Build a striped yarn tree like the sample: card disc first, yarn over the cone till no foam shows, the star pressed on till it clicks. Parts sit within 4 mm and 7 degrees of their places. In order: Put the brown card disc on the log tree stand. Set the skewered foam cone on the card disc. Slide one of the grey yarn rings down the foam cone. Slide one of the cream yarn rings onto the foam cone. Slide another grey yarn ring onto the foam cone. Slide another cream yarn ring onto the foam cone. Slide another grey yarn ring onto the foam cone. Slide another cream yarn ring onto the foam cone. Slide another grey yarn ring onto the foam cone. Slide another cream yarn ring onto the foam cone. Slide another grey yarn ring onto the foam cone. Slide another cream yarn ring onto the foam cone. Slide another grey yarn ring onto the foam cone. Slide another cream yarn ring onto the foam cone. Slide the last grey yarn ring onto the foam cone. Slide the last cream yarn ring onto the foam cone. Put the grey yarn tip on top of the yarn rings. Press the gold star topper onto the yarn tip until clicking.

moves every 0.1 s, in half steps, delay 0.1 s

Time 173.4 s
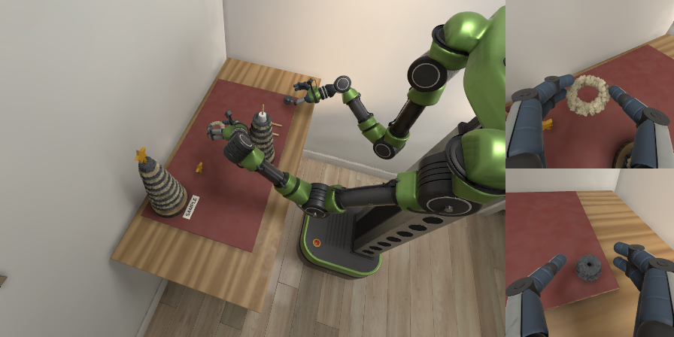C560 R551715489426544551550484585066t500458645i512541646m488541647e655718414 L468679407434548558571513569052t500535645i512471646m488461647e560697338

L564360484500460498500
L576366490500456498500
L591376497500454500500
L605386502502452502500
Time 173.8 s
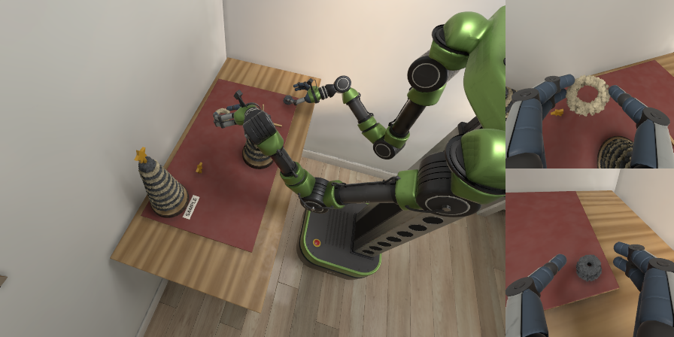C560 R551715489426544551550484585066t500458645i512541646m488541647e655718414 L477658405424549543555513583052t500535645i512471646m488461647e560695345

L618404505503450503500
L626424508503448503500
L629450511501448506500
L627474512501450506500
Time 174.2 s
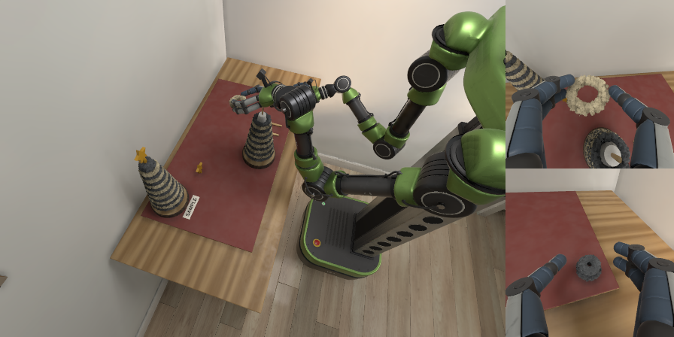C560 R551715489426544551550484585066t500458645i512541646m488541647e655718414 L494644406415547522531513594052t500535645i512471646m488461647e566694358

L610498509501454506500
L589514505501462506500
L557516500501474504500
L532510497
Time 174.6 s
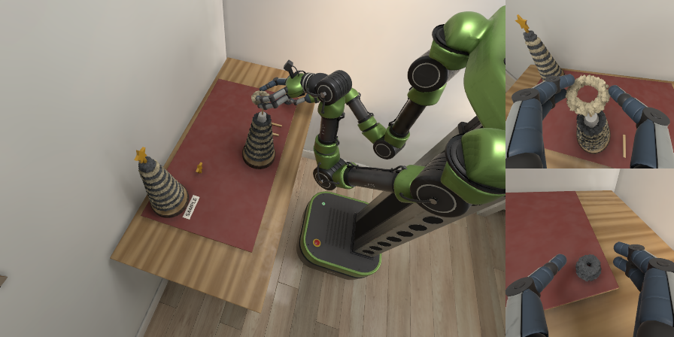C560 R552715489426544551550484585066t500458645i512541646m488541647e655718414 L511643408411545502509513599052t500535645i512471646m488461647e579697365

hold
hold
hold
hold
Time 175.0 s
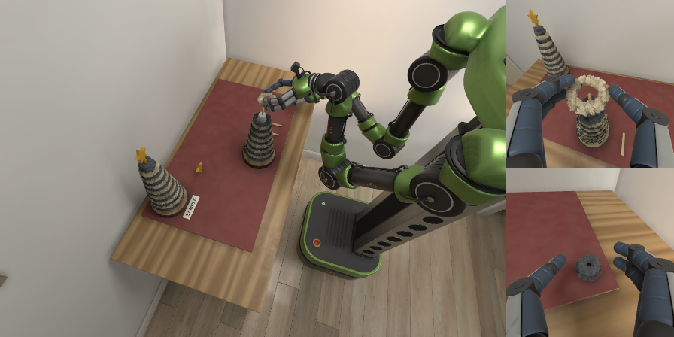C560 R551715489426544551550484585066t500458645i512541646m488541647e655718415 L513644407410544498504513599052t500535645i512471646m488461647e581697366

hold
hold
hold
L501500496
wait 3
R497520503 L489514498
R491540506 L480534500
R485556507 L478562501
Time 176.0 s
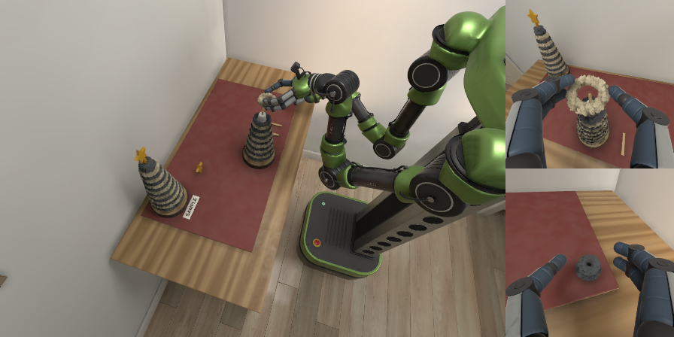C560 R551716489426544551550484585066t500458645i512541646m488541647e655718414 L513645407410544498504513599052t500535645i512471646m488461647e581698364

R485558507 L485582499
R487550507 L495586497500500502500
R493538506t500504500i500496500m500496500 L501578496
R497524503t500512500i500488500m500488500 L503562497
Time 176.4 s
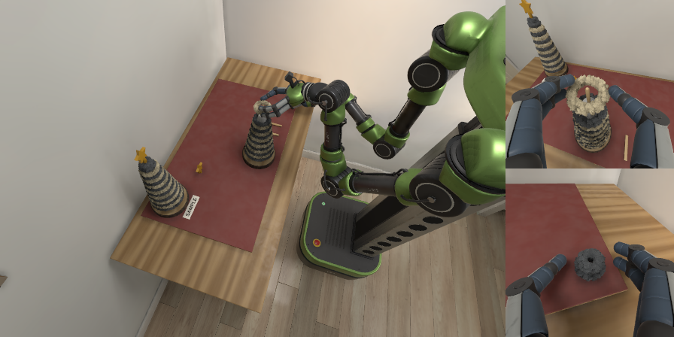C560 R549724490426544551550484585066t500458645i512541646m488541647e655718415 L510655408410544498504513599052t500535645i512471646m488461647e585703358

R498512500t500512500i500488500 L502546498t500494499m500510498
Rt500512500i500488500m500488500 L502530498t500498500m500503500
R500496498t500501500i500499500m500498500 Lt500501500i500499500m500499500
R499472494t500504499i500498500m500496499 L502508498t500502500i500497500m500498500
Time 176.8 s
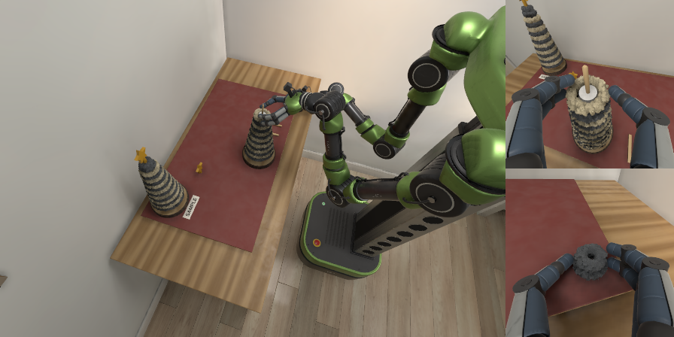C560 R548727491426544551550484585042t500470646i512528646m488530647e655718415 L510664407410544498504513599053t500535645i512471646m488460647e590708351

R494440489t500507498i500497499m500494498 L502502498t500504500i500496500m500497500
R482408473500502500500t500509498i500495499m500493498 L503500497t500504500i500495500m500496500
R468388454t500509498i500494499m500491498 L505494497t500510500i500485500m500491500
R456378436500504500500m500490498 L509472496500502500500m500495499
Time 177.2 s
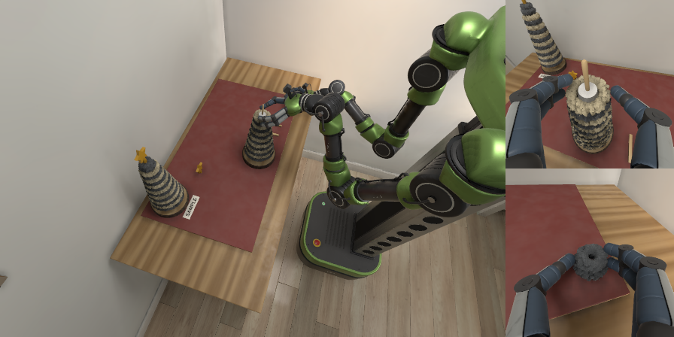C560 R547719489426544551550484585040t500472645i512527646m488530647e654718417 L510665407410544498504513599061t500540645i512467646m488456647e590708351

R447376425 L507448492500502498500t500506500m500499499
R444378420500504500500 L477426487498506498500
R441380416 L438418479495510497500
R441382416498502498500 L401424468496514499500
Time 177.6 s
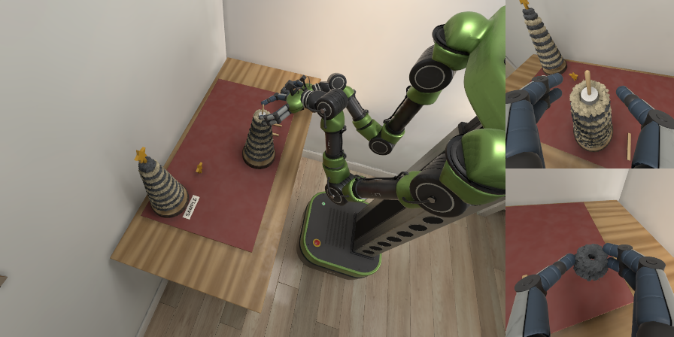C560 R539700478428545553552484584039t500472645i512526646m488530647e648718423 L510658407410544499506514599076t500547645i512455646m488454646e584704356

R443382414498502498500 L381440458496516499500t500496500i500505500m500505500
R445380414498504498500 L374468447495518503500t500495500
R449380413 L374498439495518507500t500495500m500505500
R450380410500504500500 L388536434496518511500t500497500i500503500
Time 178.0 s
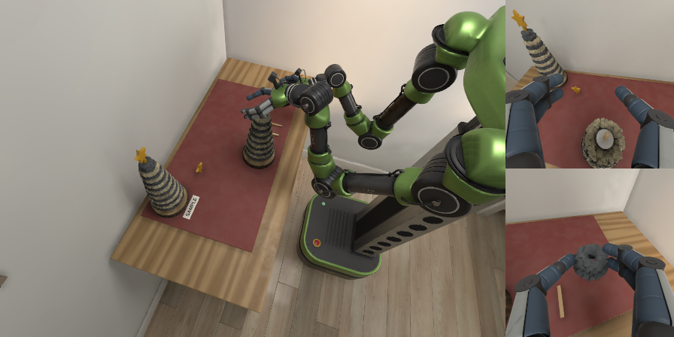C560 R530683465429546553553484584039t500472645i512526646m488530647e631717429 L492649401411545505514517598068t500543645i512458646m488457646e569698354

R452380408 L402570433497518513500i500501500m500502500
R451384406500502500500 L419598438497518517500t500496500i500503500m500503500
R452388402498502500500 L434616442498518519500t500499500i500500501m500501500
R451394396498504500500 L446630450498516519500
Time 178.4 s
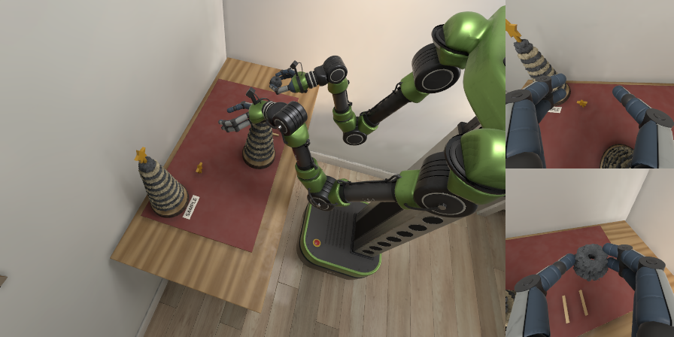C560 R522665452430546555554484583039t500472645i512526646m488530647e610710428 L476660392409538513522520595063t500540645i512460646m488460646e571704341

R452400390 L454636457500514518500i500499500
R452412381500504502500 L459640464500512518500t500501500
R451424376502504502500 L465642469500510518500
R451442369502504502500 L467644472498510519500
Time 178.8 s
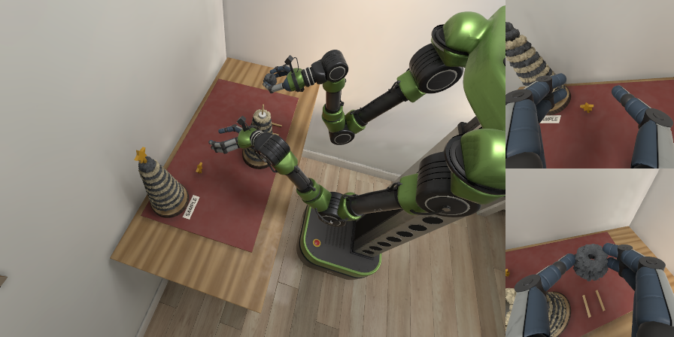C560 R514650435431546556556485582039t500472645i512526646m488530647e593701418 L468680385407530520528523593063t500540645i512460647m488460646e582711331

R453458367503504503500 L470644474498510519500
R459478378 L470644476498510519500
R468492398503502503500 L471640478498510519500
R479500433 L475624479497508517500
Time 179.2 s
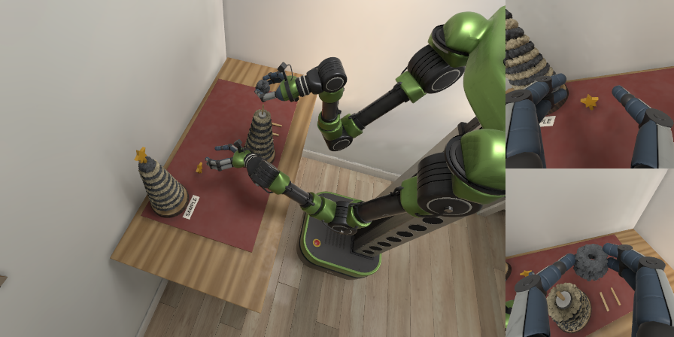C560 R507644415432545558558484580039t500472645i512526646m488530647e588695405 L463702381405521525530527591064t500541645i512460647m488460646e589714326

R490500465 L478600482497506515500
L487566488
hold
hold
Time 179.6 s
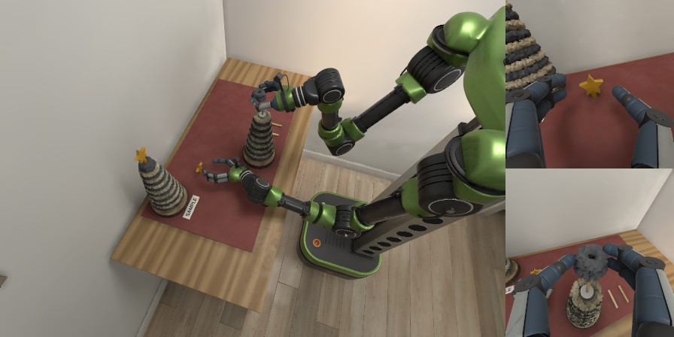C560 R505644409432544559558484580039t500472645i512526646m488530647e588695402 L459717379405514528531530590064t500541645i512460647m488460646e590714325

hold
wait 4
R503500503 L503496503
L503496505
hold
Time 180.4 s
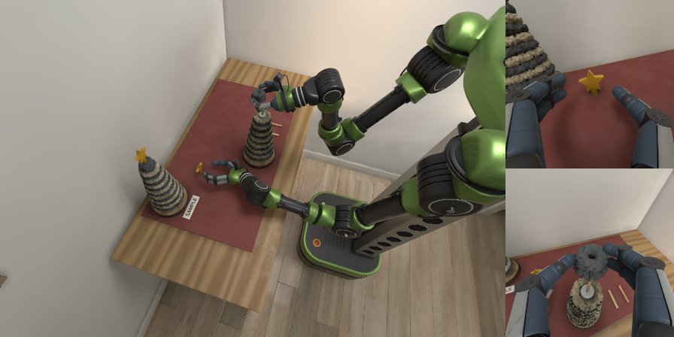C560 R505644409432544558558484580039t500472645i512526646m488530647e589695403 L459718379405514528531530590064t500541645i512460647m488460646e590714325

hold
hold
hold
R520502488 L481508506
R533508474 L464516512
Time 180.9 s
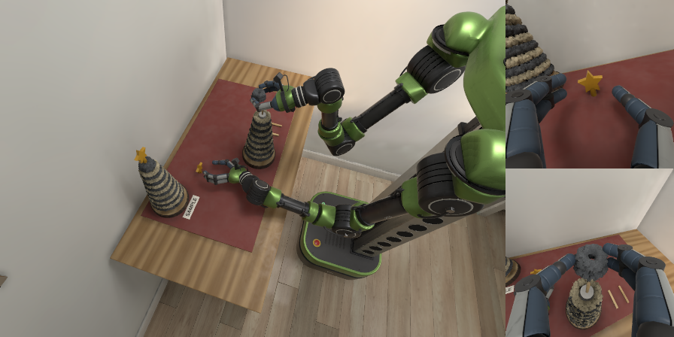C560 R505644409432544558558484580039t500472645i512526646m488530647e589695403 L459718379405514528531530590064t500541645i512460647m488460646e590714325

R533528472 L448522517
R523548483 L447522518
R510564492 L454518516
R506568499 L466514513t500496500i500504500m500504500
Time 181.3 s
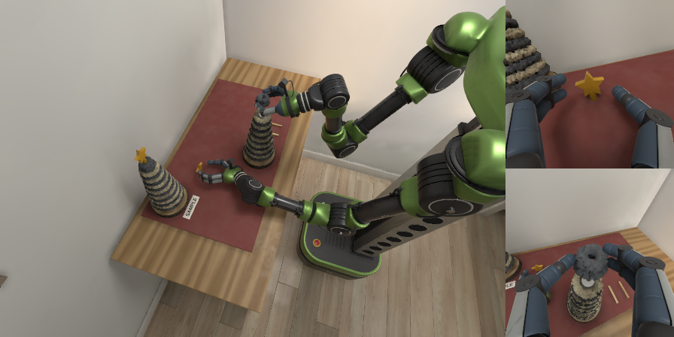C560 R509649405432544558558484580039t500472645i512526646m488530647e595699402 L452721381405514528531530590064t500541645i512460647m488460646e582712327

R504562501 L479508509t500488500i500512500m500512500
R504550501t500506499i500497499m500492499 L489504506t500488500i500512500
R504534501t500502500i500499500m500497500 Lt500488500i500512500m500512500
Rt500499500i500501500m500501500 Lt500496500i500504500m500504500
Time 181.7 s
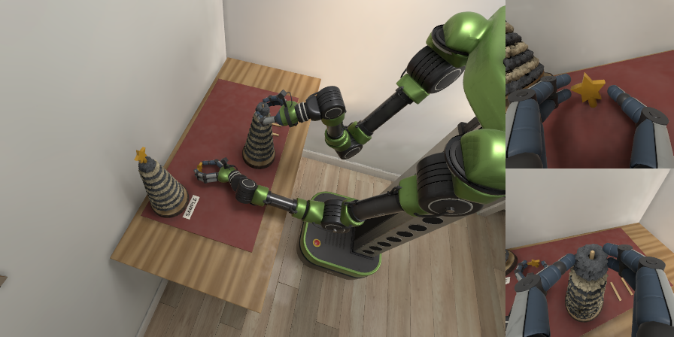C560 R509658405432544558558484580039t500472645i512526646m488530647e601704404 L448723383405514528531530590043t500530646i512470647m488470646e579710328

Rt500498500i500502500m500502500 Lt500496499i500503499m500503499
Rt500497500i500504500m500504500 Lt500497500i500503500m500503500
R504500499t500496500i500505500m500504500 Lt500495500i500505500m500504500
R507496496t500490500i500511500m500509500 L500498500
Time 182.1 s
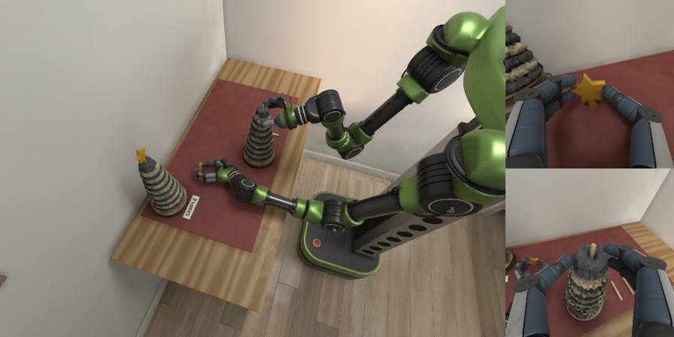C560 R509660405432544558558484580045t500469645i512529646m488533647e602705405 L448723383405514528531530590033t500525645i512475646m488475646e579710328

R516478490500494502500i500510500m500506499 Lt500495500i500505500m500504500
R524460487501488504500t500496500i500504500m500501499 Lt500495500i500505500m500504500
R523454495502474510500t500492500i500509500m500507500 Lt500495500i500505500m500504500
R518458506503462512500t500485500i500516500m500515500 L502494502t500501500i500505500m500504500
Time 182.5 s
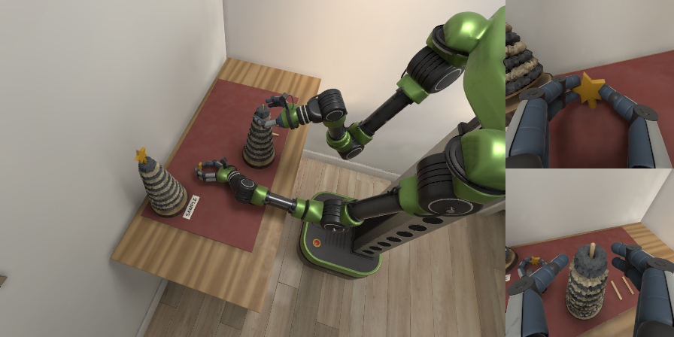C560 R511657404429543556555485582060t500461645i512538646m488538646e602704404 L448723383405514528531530590024t500520646i512480647m488478646e579710328

R511468522503454516500t500477500i500523500m500523500 L502468502t500501500i500505500m500505500
R507476531504450518500t500474500i500527500m500524500 L505436503i500506500m500505500
R508482537502448518500t500473497i500527497m500523498 L515398505i500506500m500505500
R512484538500448520500t500477494i500523494m500523494 L528374508i500507500m500506500
